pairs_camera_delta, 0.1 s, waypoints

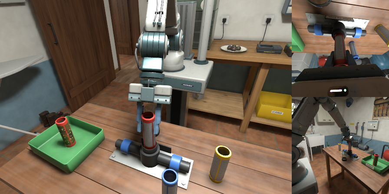R 6 87 448, -7 100 5, 97 8 -23, 36. Base. Camera 457, -5 -85 -53

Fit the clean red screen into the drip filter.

position x=+0 y=+13 z=+8 grip=-5 | base forward=+1 left=+0 turn_left=+0.0
